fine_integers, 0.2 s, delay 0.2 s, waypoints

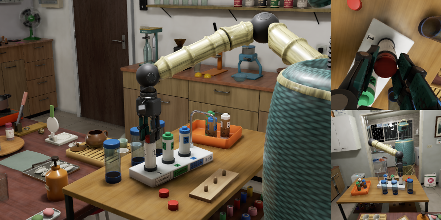R 714 74 1070, 0 -1 -100, 95 30 0, 34. Base. Camera -454 936 1616, 74 -60 -29, -63 -78 -1
71404,7435,106968,18520,25325,-73,3396,0,0,0

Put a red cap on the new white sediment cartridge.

71404,7435,105768,18572,25414,-68,0,63,-2,6
